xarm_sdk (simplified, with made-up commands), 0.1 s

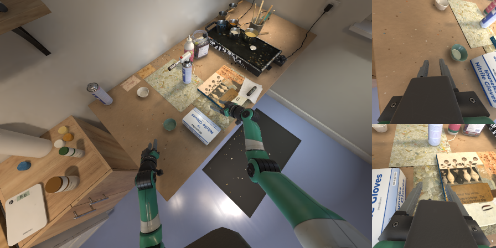R 525 -361 82, 76 12 -64, 15 -99 0, 60. L 464 77 80, 71 -19 -68, 9 -93 36, 28. Base. Camera 251 -24 755, 33 -15 -93, -43 -91 0
right.set_servo_cartesian([525.0, -360.9, 82.0, 179.9, -49.8, 9.0])
right.set_gripper_position(641)
left.set_servo_cartesian([463.9, 77.5, 80.2, 152.3, -39.9, 24.4])
left.set_gripper_position(294)
base.move(0.0, 0.0, 0.0)

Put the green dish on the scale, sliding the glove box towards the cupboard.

right.set_servo_cartesian([511.4, -351.9, 45.1, 179.7, -49.2, 7.1])
right.set_gripper_position(637)
left.set_servo_cartesian([488.7, 57.3, 64.2, 152.3, -39.9, 22.9])
base.move(0.0, 0.1, 0.0)
